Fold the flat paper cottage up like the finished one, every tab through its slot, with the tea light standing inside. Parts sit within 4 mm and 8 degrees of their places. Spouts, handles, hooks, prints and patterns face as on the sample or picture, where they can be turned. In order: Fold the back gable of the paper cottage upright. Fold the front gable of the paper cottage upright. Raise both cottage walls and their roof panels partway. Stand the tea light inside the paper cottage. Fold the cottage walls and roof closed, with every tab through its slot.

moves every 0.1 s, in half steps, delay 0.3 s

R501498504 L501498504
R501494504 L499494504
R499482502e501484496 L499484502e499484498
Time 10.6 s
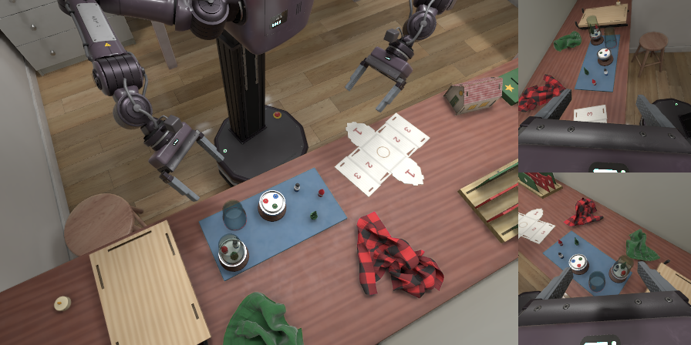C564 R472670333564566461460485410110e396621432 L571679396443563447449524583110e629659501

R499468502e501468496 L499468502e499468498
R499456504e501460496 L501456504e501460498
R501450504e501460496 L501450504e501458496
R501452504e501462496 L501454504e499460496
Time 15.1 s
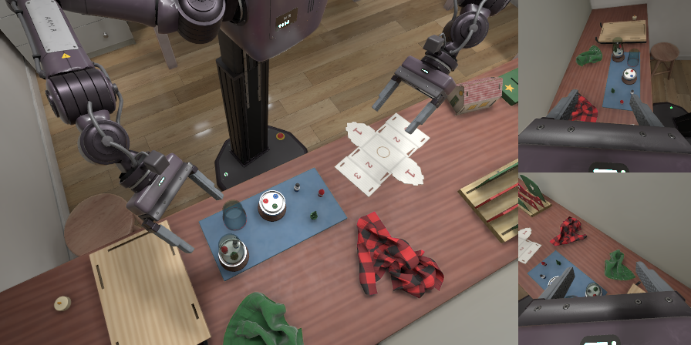C564 R478645298564567463462486409104e399592394 L575653359445564446447523582080e632631465

R578546532501486502500 L537548508508484500463
R578548532501486502500 L537546508508484500500
R580548532501486502500 L537546508509484498500
R577546536501486502500 L537546508509484498500
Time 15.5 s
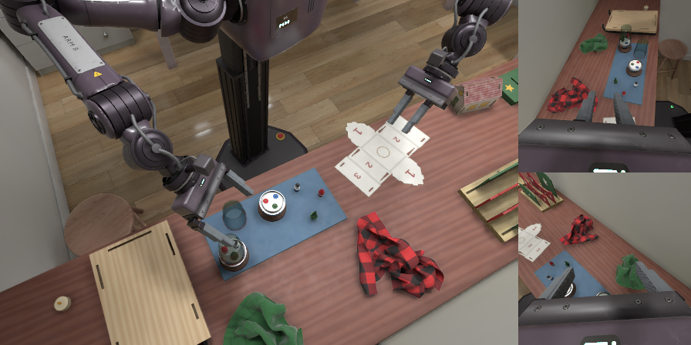C564 R494654304567568470471487405104e400595384 L583663360450567445439518577023e631633470

R572546539501486502500 L537548508506484500500
R568548546502486501500 L537548508506484500500
R567548551504486501500 L537548508508484500500
R563548557503486503500 L537546508508484500500
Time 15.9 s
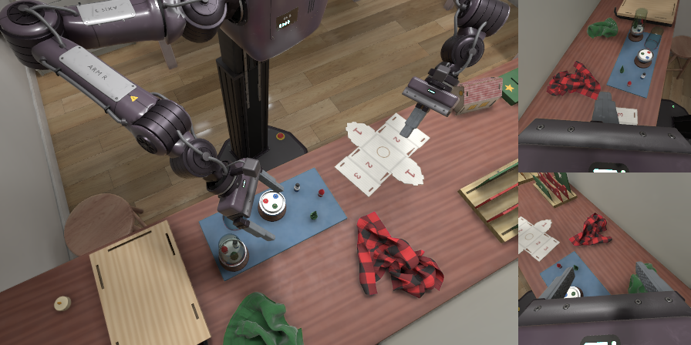C564 R511665310568570478481488402104e404601370 L591674361458571444430514570000e631635473

R560548560501486502500 L537546508509484498500
R558550561501486502500 L537546508509486498500
R558550561501486502500 L537546508508486500500
R558550560502486501500 L538546506508484500500
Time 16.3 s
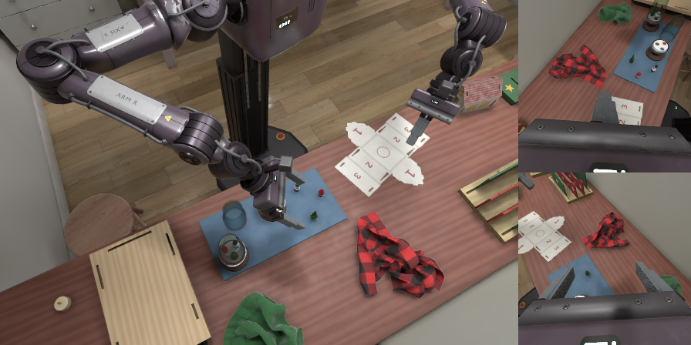C564 R527676320569571488492490401104e411610358 L600684362464574443422510562000e630637476

R558550560502486501500e556554461 L538548506507484498500
R558550560501486502500 L535548508507484498500
R558548560501486502500 L535546508508484500500
R558548561503486503500 L537546508508484500500
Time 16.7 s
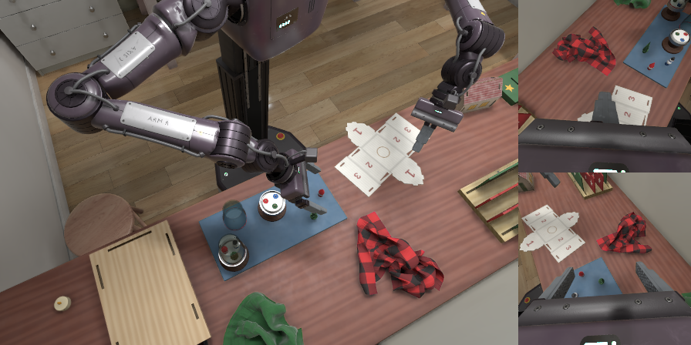C564 R540688333569572496503492400104e419622349 L608695363471578445415506553000e630639476

R558548561503486503500 L537546508508484500500
R558550560501486502500 L537548508509484498500
R556550559502486501500 L535546508509484498500
R556548559502486501500 L535546508508484500500
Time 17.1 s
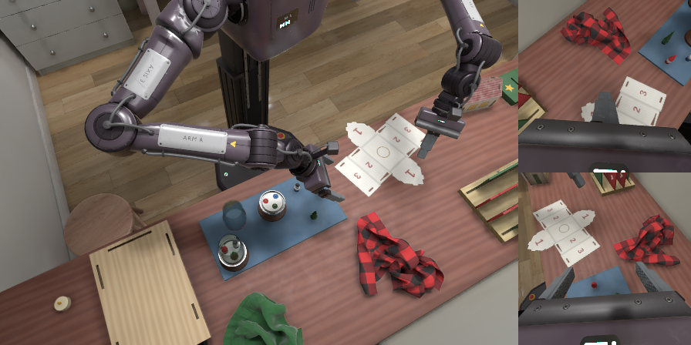C564 R554699345568574505514494401104e432634342 L616706364478582447410504543000e629641475

R556550559501486502500 L538546506506484500500
R557552555501486502500 L538546506507486498500
R558554553504486501500 L537546508509486498500
R557558549504486501500 L535546508509484498500
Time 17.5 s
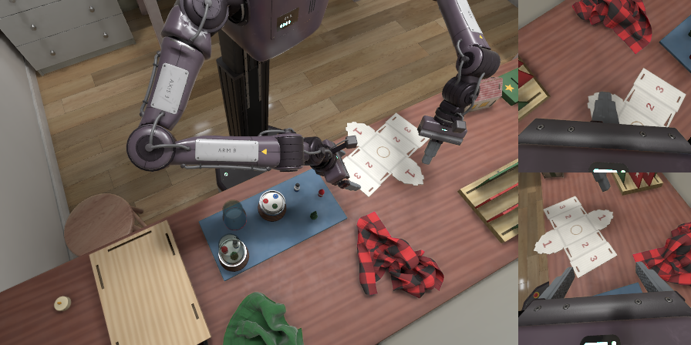C564 R567711358566574514525496403104e447646339 L625717365484585450405501532000e628644473

R554560544501486502500 L535546508509484498500
R548556538501488502500 L529540506506486500500
R539546531502490501500 L526534505506488500500
R527534524500494500500 L517524505504492499500
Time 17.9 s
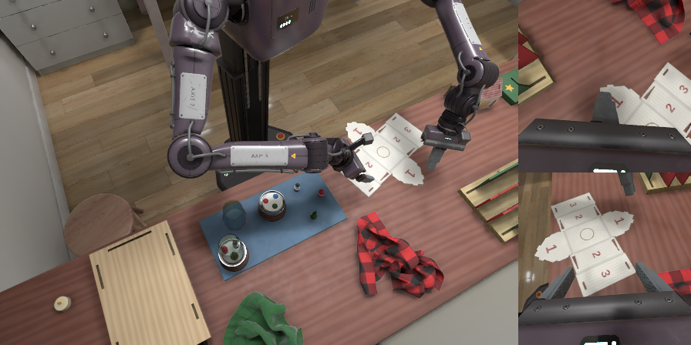C564 R581723369562575522536498407104e464655341 L634727366491588454402500521000e627646469

R515520514500496500500 L510512503502494499500
R504508507 L502504501
hold
R498498499
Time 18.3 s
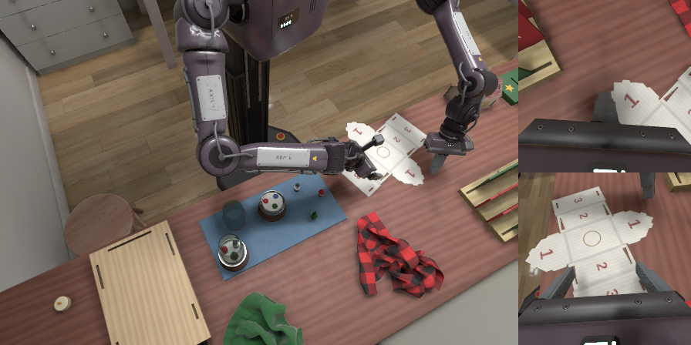C564 R590734376559576528543500410104e477661345 L640735367495590458401500512000e625648465

L499498502
hold
hold
hold
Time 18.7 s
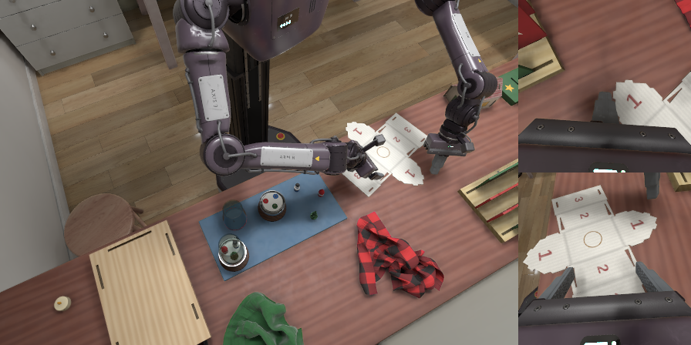C564 R591735376559576529544500410104e478661345 L640736367495591458401500511000e625649465

hold
R496498501 L496496501
L494496500
R496498501 L496496501
hold
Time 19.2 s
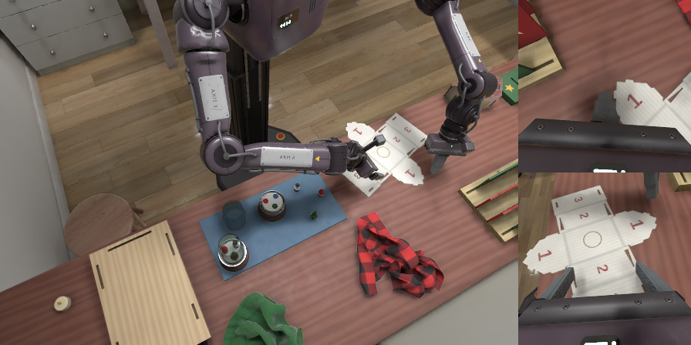C564 R591735376559575528544500410104e478661345 L641736367495591458401500511000e625649465

hold
hold
R498504501 L494510498515500498500
R499512502 L493522496530500498500
R500522500 L491526493536500497500
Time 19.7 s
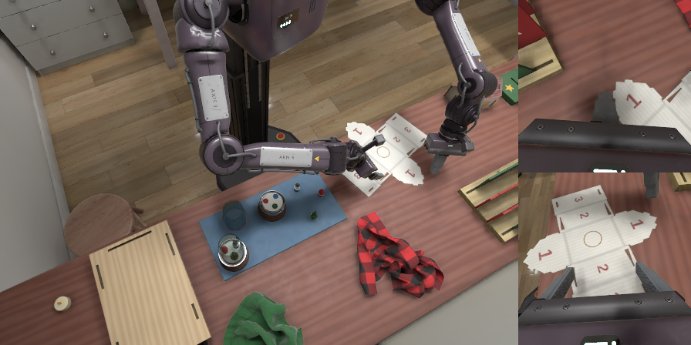C564 R591735376559576528544500410104e478661345 L640736367495591458401500511000e625649465

R498528499 L494524498538500496500
R498528501 L494522500536500495500
R497524503 L493516502530500496500
R499518504500498500500 L486506505519500499500
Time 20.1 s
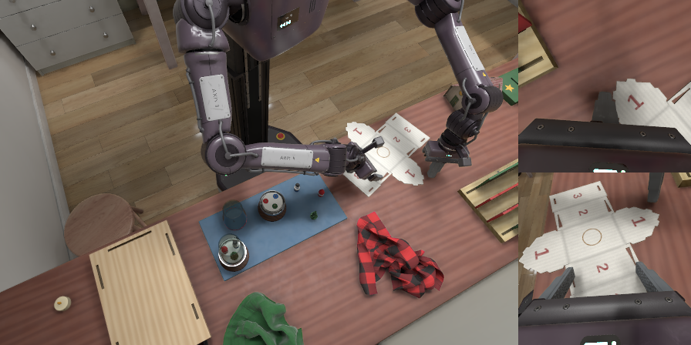C564 R591739377559576529544500410104e479662346 L640741366497598478401500511000e622648452

R495516503 L482500505504500499500
R495518503 L486500505489500501500
L486500505478500504500
L487498503472502505500
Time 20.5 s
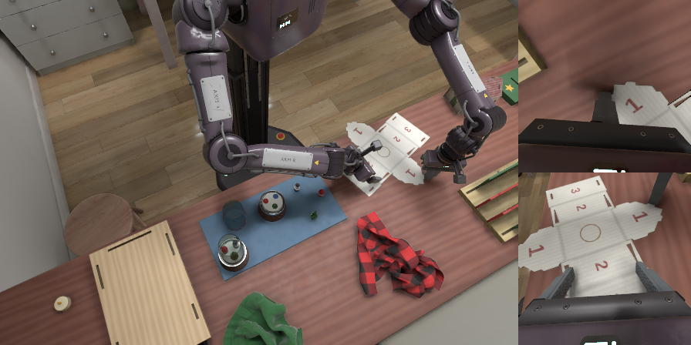C564 R592742377560575529544500410104e480663348 L638744366500600497401500510000e613646432

L485496502467502506500
L483492502465502507500
L483490502463502506500
L483484502463498506500
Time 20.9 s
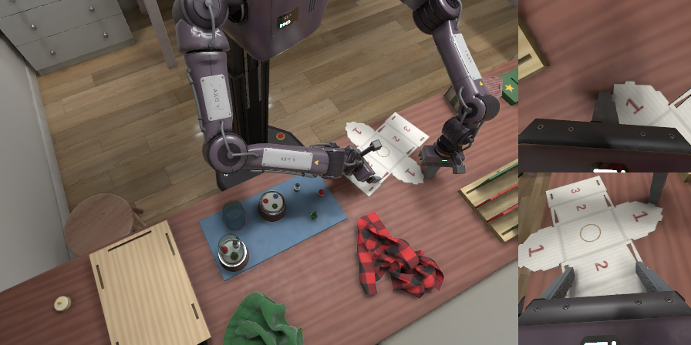C564 R591742377559575530545500411104e480663347 L638744366499598480401501510000e620648445

L481476501463496506500
L478466504462498504500
L473458507462502504500
L469454516465510507500
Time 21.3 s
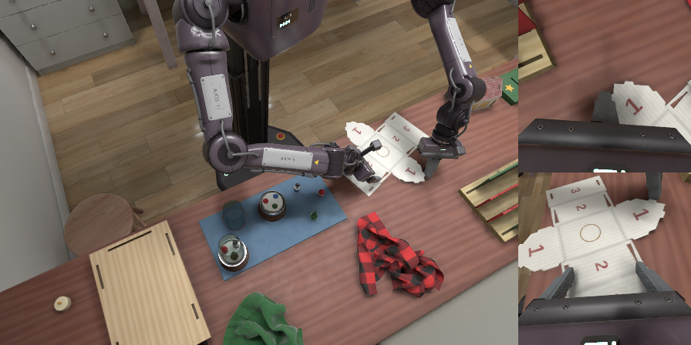C564 R591742377559575530545500411104e480663347 L638741367498589454400501507000e624651465

L463454523469516506500
L456458532478524506500
L451464536488530505500
L446474539496526505500
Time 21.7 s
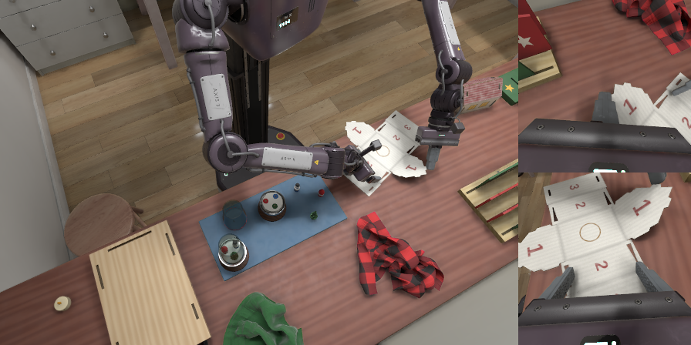C564 R591742377559575530545500411104e480663347 L635731369495573432400501509000e624650482

L443484542499518504500
L442498544
L449506544
L449518536500498500500
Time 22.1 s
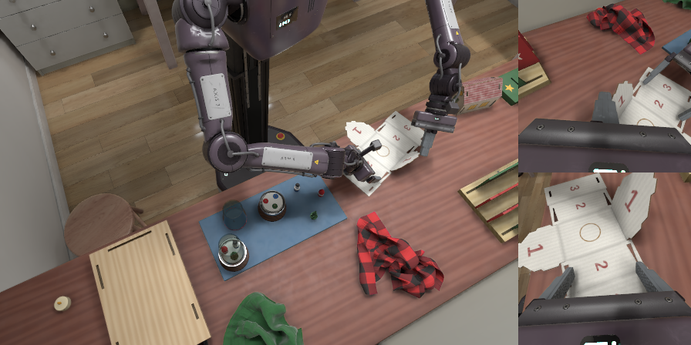C564 R591742377559575530545500411104e480663348 L627724377482567428403500525000e625644492

L451528528500494500500
L457534530
L464536534
L471538529
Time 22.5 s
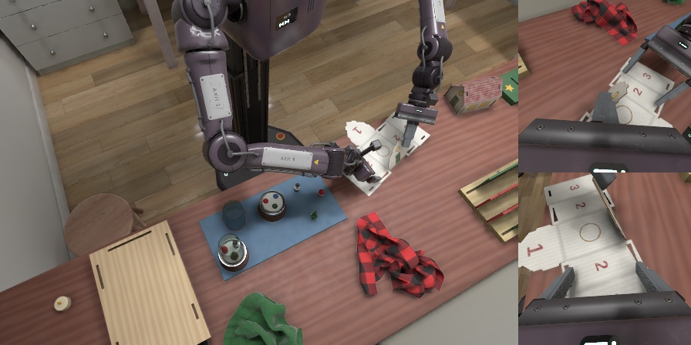C564 R591742377559575530545500411104e480663348 L616726386481567428403500526000e623641500

L480538521
L488530513
L492522508
L497512503
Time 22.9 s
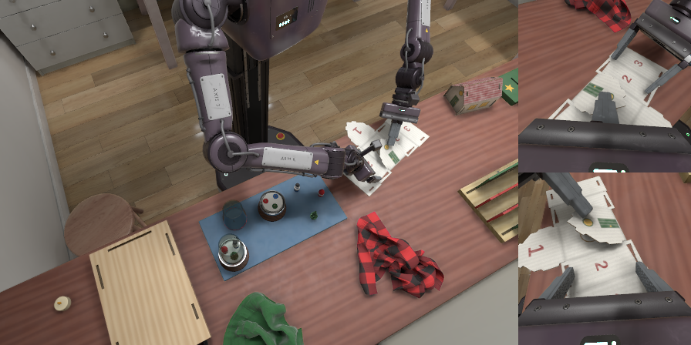C564 R591742377560575530545500411104e480663348 L609735392482567428403500525000e621642503

hold
hold
hold
hold
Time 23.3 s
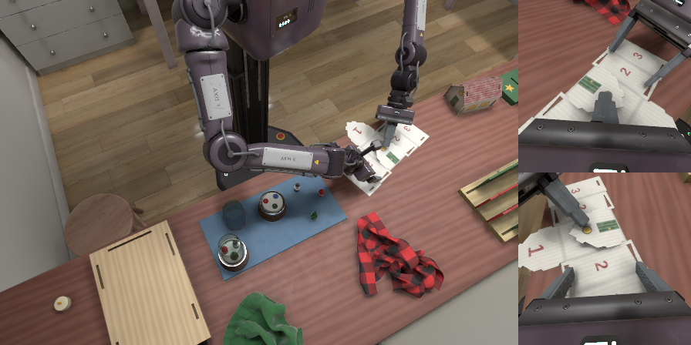C564 R592742377560575530545500411104e480663348 L608739394482567428403500525000e620645503

L498500499500498500500
L497496503500496500500
L493490511500492500500
L487486523500486500500
L479482538500482500500
L468484556500478500500
L458490571500476500500
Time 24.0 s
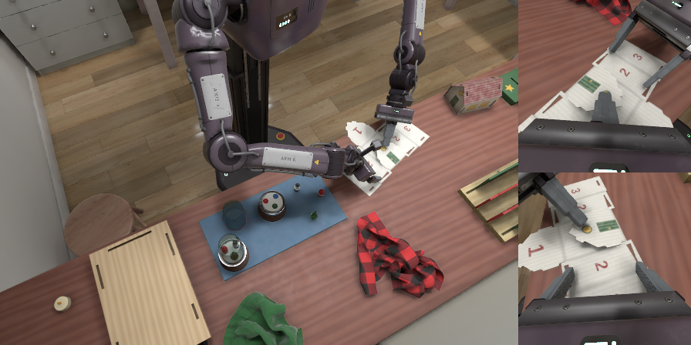C564 R592742377560575530545500411104e480663348 L607738394483567427403500522000e620644504

L449496581500474500500
L444504584500472500500
L443514580498476499500
L448520569498482499500
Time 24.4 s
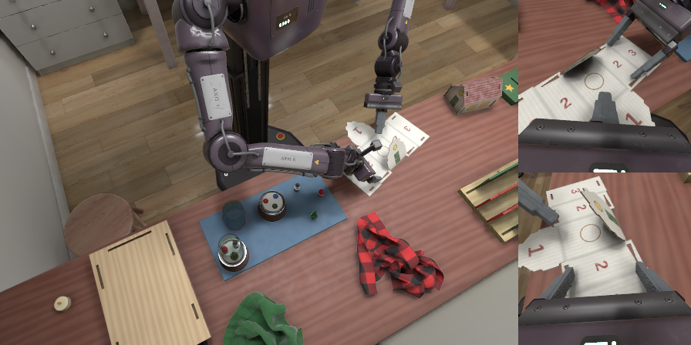C564 R592742377560574530545500411104e480663348 L601735406496567426400500505000e619637512

L470514542500490500500
L490504514
hold
hold
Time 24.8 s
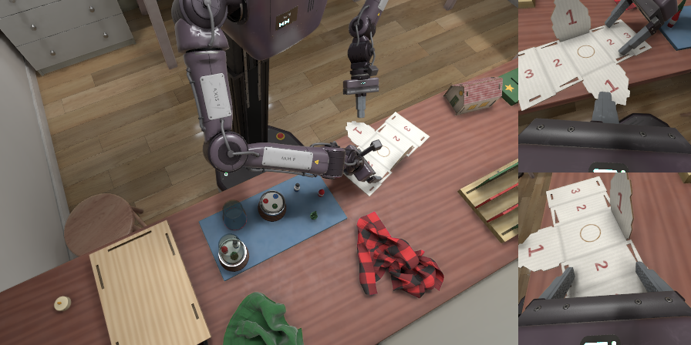C564 R592742377560574530545500411104e480663348 L589737424509567426401500488000e615637517

hold
hold
L501502498
hold
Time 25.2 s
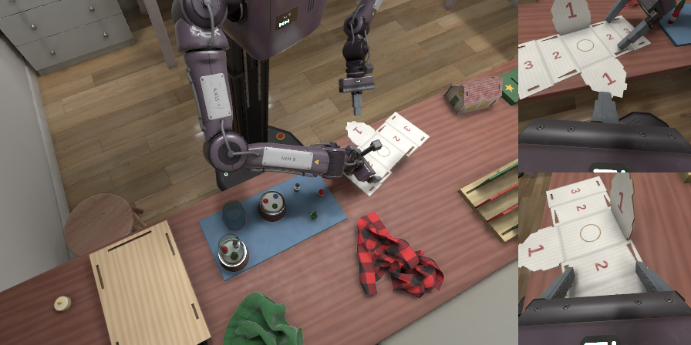C564 R592742377560575530545500411104e480663348 L588738426510567426401500487000e615637517

hold
hold
L491510510500496500500
L483522518501492498500
L483532516501490498500
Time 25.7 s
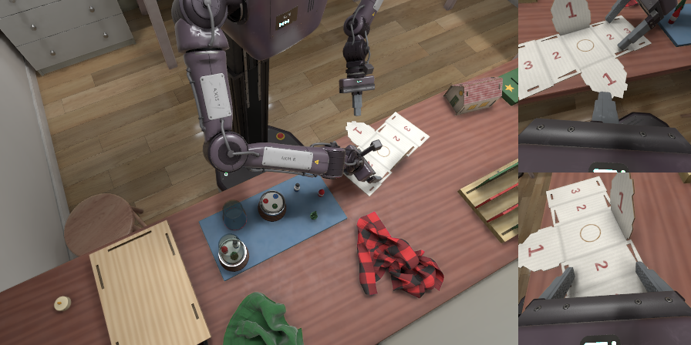C564 R592742377560575530545500411104e480663348 L588738425510567426401500487000e615638517

L488536505500490500500
L494536492
L498528483
L500514477
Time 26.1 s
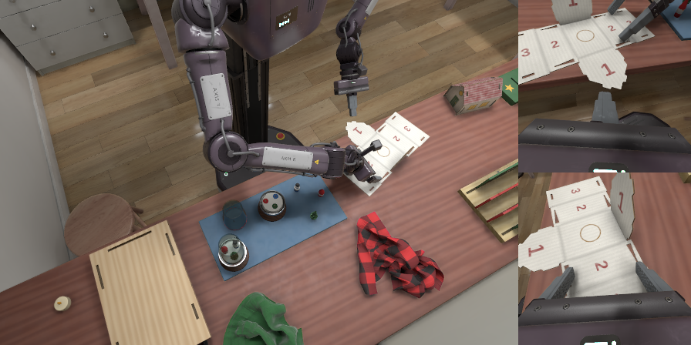C564 R592742377560574530545500411104e480663348 L586743428514567427402500481000e612642517

L500500477
L497482481
L498464483
L501454482
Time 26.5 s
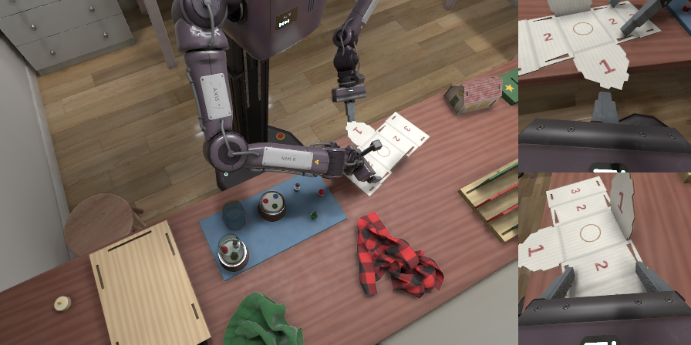C564 R592742377560575530545500411104e481663348 L585748424515567427402500479000e610649516

L504448476
L510444470
L516444463
L526450457
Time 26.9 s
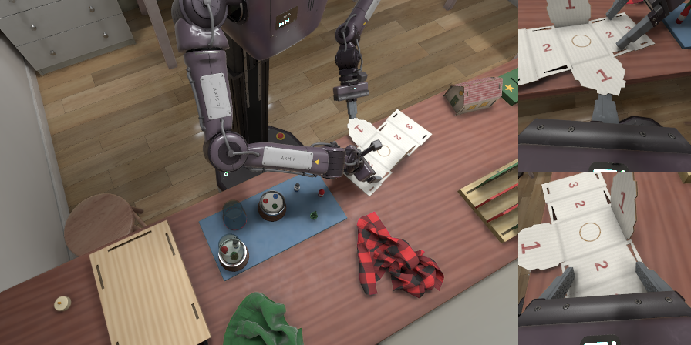C564 R592742377560574530545500411104e481663348 L585742421515567428402500479000e611647516

L536458452
L545468448
L550482445
L553500444
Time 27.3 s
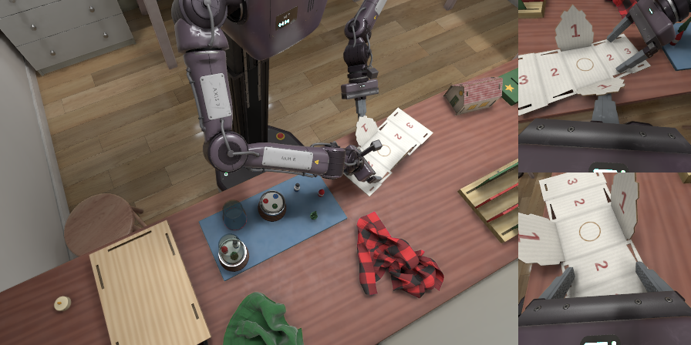C564 R592742377560574530545500411104e481663348 L590729412515567427402500479000e615641515

L550516445
L544528452e507530469
L537536463
L528538474
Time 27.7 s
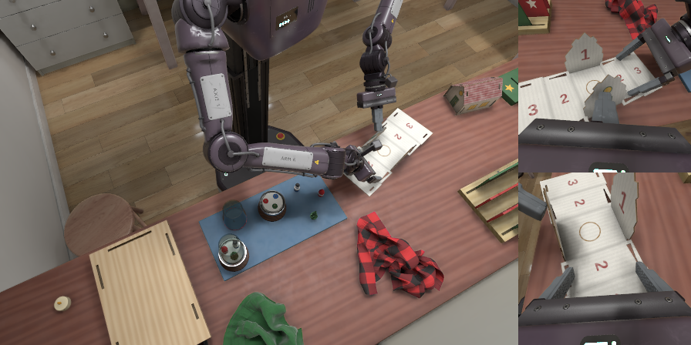C564 R592742377560574530545500411104e480663348 L599727402515567427402500479000e617641512

L519538482
L511532491
L507524496
L502514499
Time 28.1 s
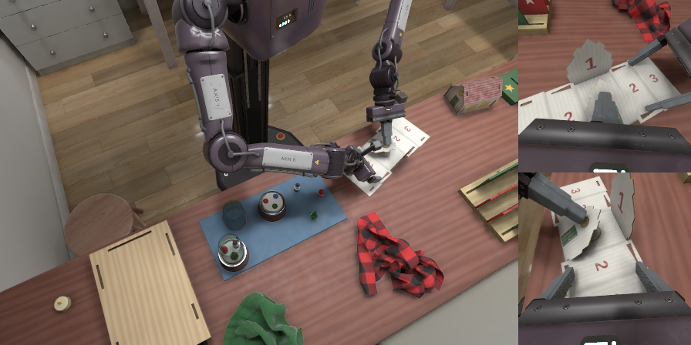C564 R592742377560574530545500410104e480663348 L608735392515567427402500479000e618647506

hold
hold
hold
hold
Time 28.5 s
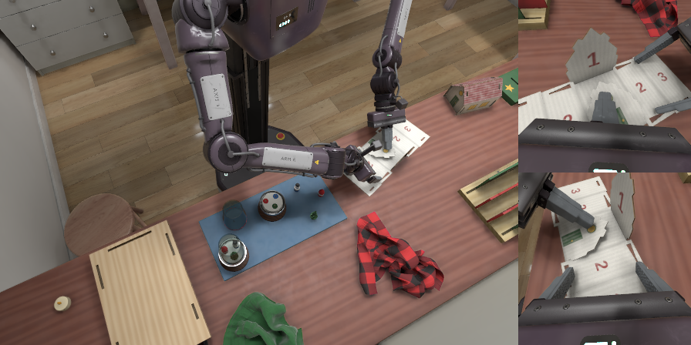C564 R592742377560574530545500410104e480663348 L609739391515567427402500479000e617651504

L499500502
L503492511504500501500
L512482524508498502500
L527472545514488504500
L541470561519476505500
L557478572523472508500
L571490573525472509500
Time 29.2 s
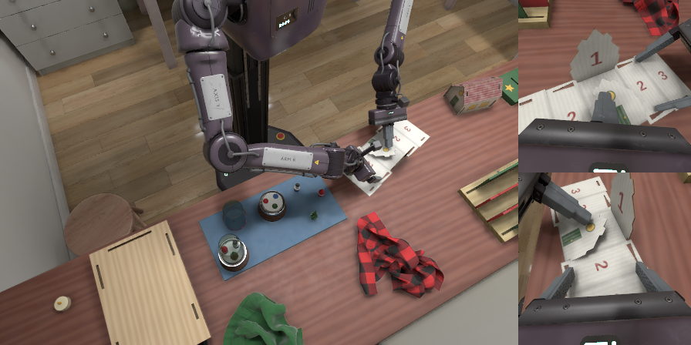C564 R592742377560574530545500410104e480663348 L611737394515569429402500479000e618648505

L577504575522472510500
L574512572520472510500
L556516555518476511500
L537516537516482511500
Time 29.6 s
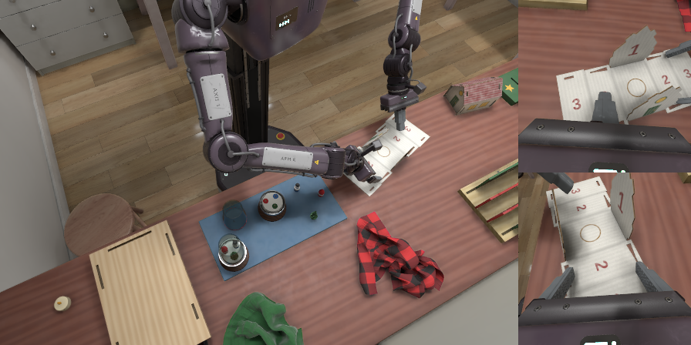C564 R592742377560574530545500410104e480663348 L623733408524580445408500460000e620635510

L528514526516486511500
L524514525514488508500
L515508514509492505500
L503502505
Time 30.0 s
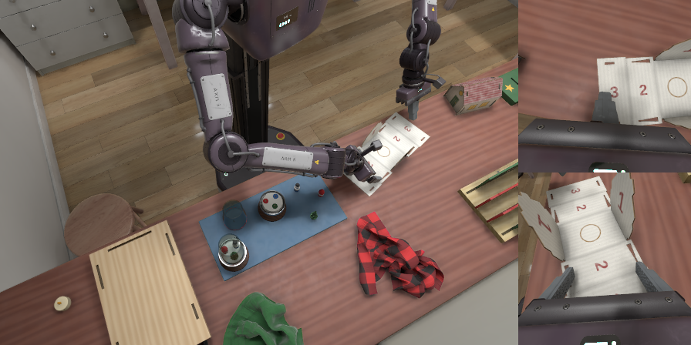C564 R592742377560575530545500410104e480663348 L636736420525589461417500445000e621631511

hold
hold
L500516500512498509500
L500528500524494519500
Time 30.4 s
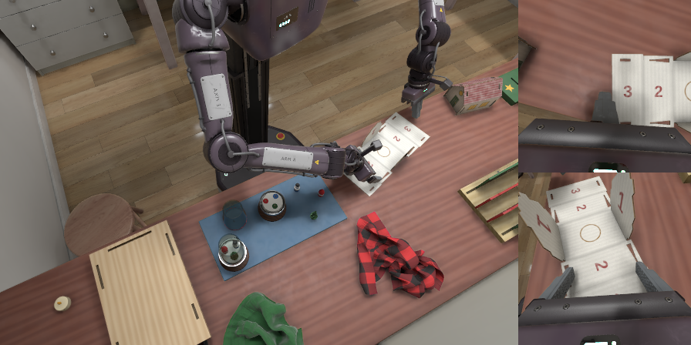C564 R592742377560575530545500410104e480663348 L640738424524592469420500440000e622633510

L499528496527492522500
L495522495527494522500
L486510490517498515500
L479502484503500503500
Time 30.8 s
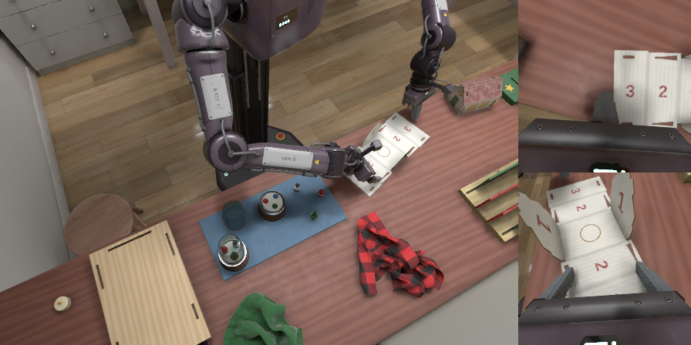C564 R592742377560575530545500410104e480663348 L640741424518596478421500438000e622638505

L483500487490500491500
L486498492479500484500
L486496492472502480500
L486490492470502479500
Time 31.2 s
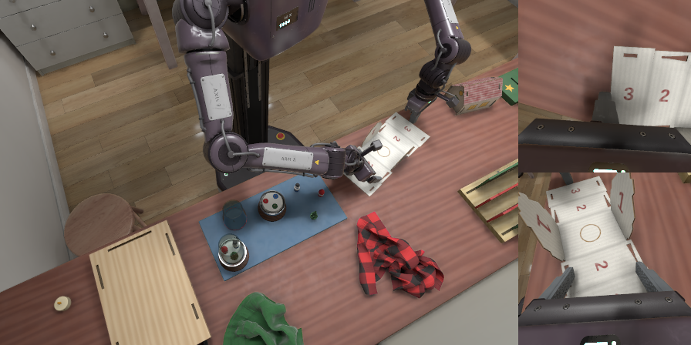C564 R592742377560575530545500410104e480663348 L639744422509599491423501436000e623645497

L486474490468502479500
L485452488469502477500
L478426483469502477500
L469408477468502479500
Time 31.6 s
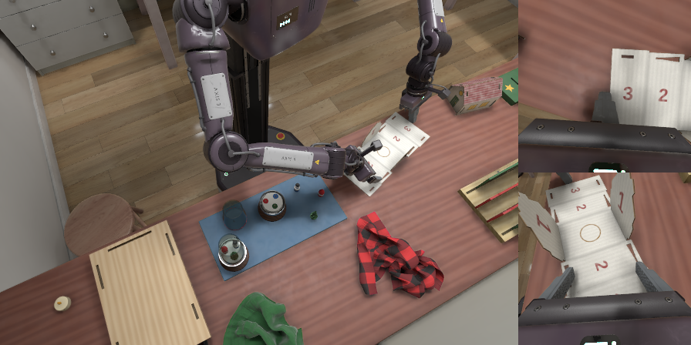C564 R592742377559575530545500411104e480663347 L638743422524594475424502436000e621639506

L459404468472502480500
L452406462478500482500
L448412457481500485500
L443418451485502488500
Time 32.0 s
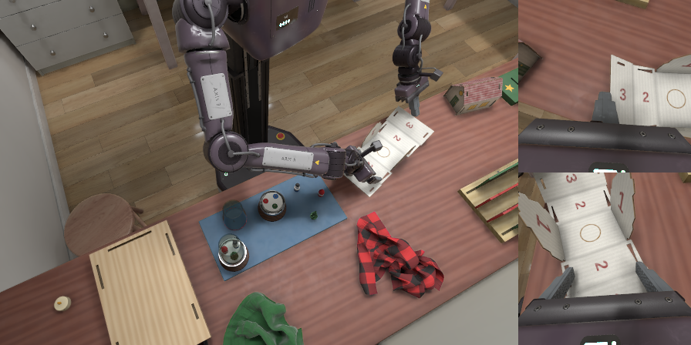C564 R592742377559575530545500411104e480663347 L635729419539580455423501436000e620627514

L436428445489500493500
L438440446
L461464467
L486488490
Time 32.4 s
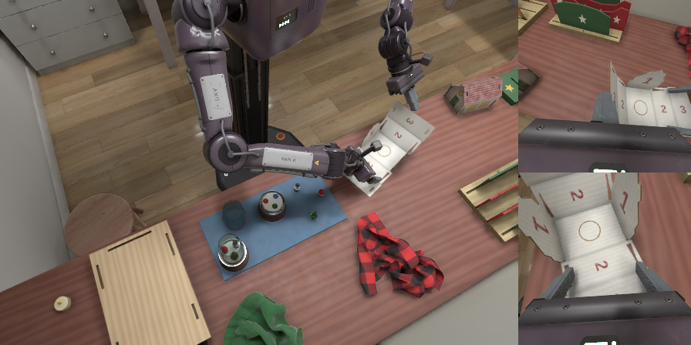C564 R592742377560575530545500411104e480663348 L624710410547568444423501436000e620626515

hold
hold
hold
hold
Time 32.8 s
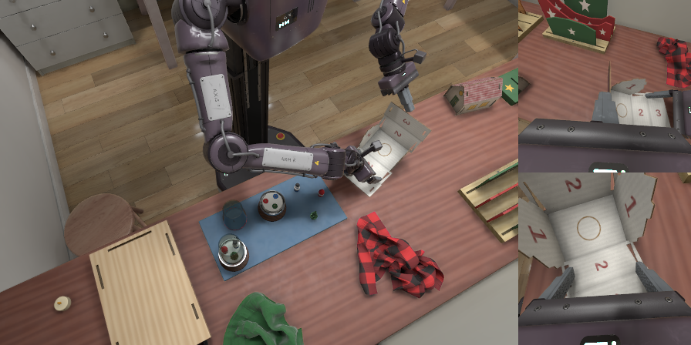C564 R592742377560575530545500411104e481663348 L616702403548567443424501436000e620633512

hold
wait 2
L506506508502504501500
L514512516505508504500
L528520526509512505500
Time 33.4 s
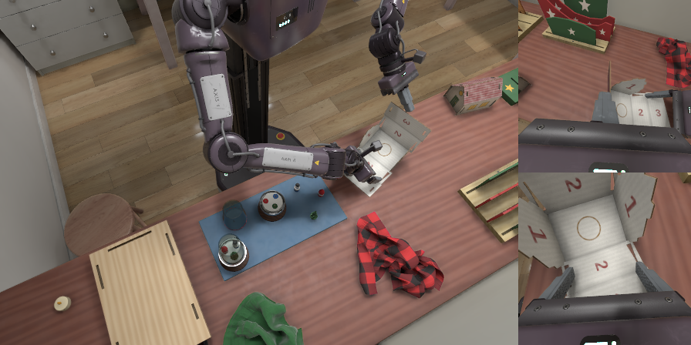C564 R592742377559575530545500411104e480663348 L616702403548567443423500436000e620633512

L542530536512514508500
L552540545516518509500
L557548551520522510500
L557556549520524512500
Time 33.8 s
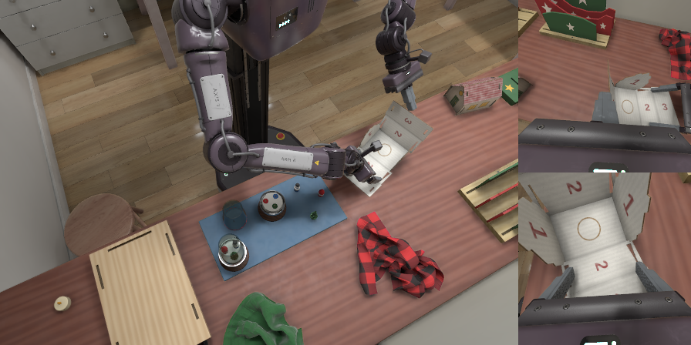C564 R592742377560575530545500411104e481663348 L621705407543571443419502441000e620626514

R495514503499502502460 L554562546520524512500
R495500503499502502460 L546570537520524510500
R492482500499504504460 L538574529520522510500
R479462486498516508500 L527570522516520509500
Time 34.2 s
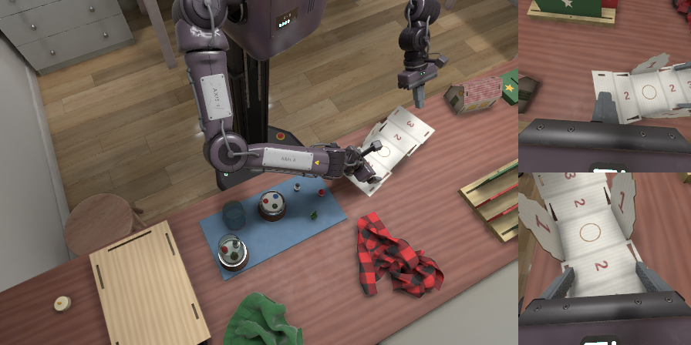C564 R592742377560575530545500411104e480663348 L633717417528581449410503456000e620617516

R463450467497528512500 L516560517514518508500
R445458452498534516460 L505544512511512505500
R432472444498534516460 L501528504508508502500
R432490446498534514460 L499514502
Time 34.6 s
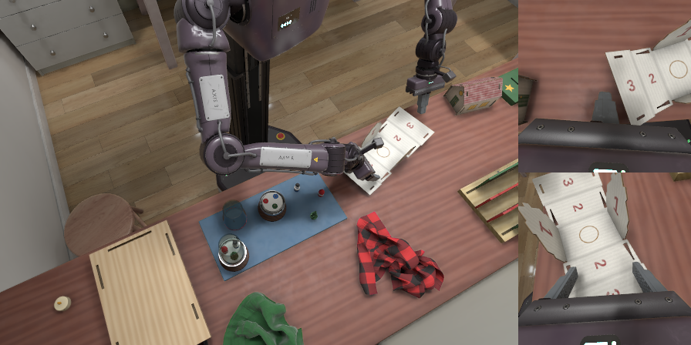C564 R589737375558578524537501407086e478662346 L642733423514589457404501471000e621624514

R438506454498534516460
R459520468498534516460
R478530483498534516461
R491532495498532514500
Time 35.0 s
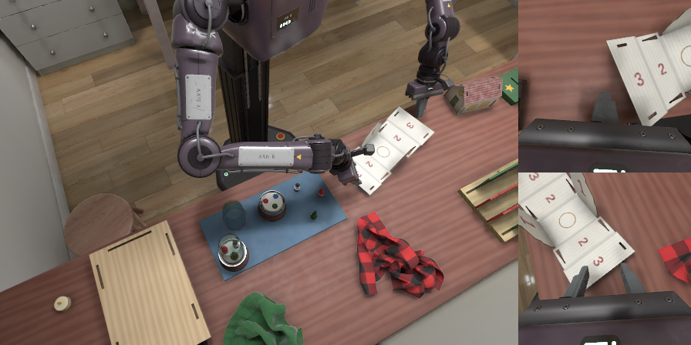C564 R575733363553584508511502401046e466658343 L643738424510591461403500476000e621631512

R498524501496528514500
R498514501498518508500
hold
hold
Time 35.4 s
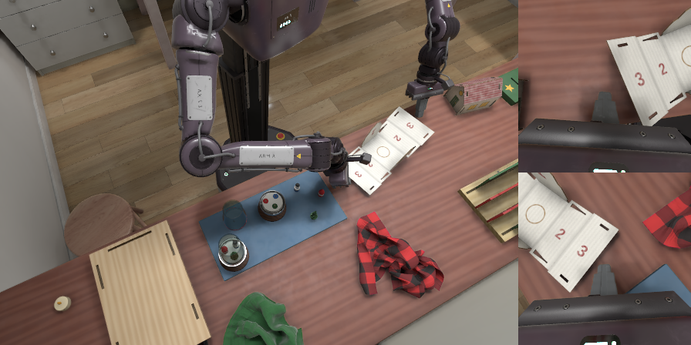C564 R571739360543590495486501401000e466660344 L643739424510591461403500476000e621631512

hold
hold
hold
R500500500
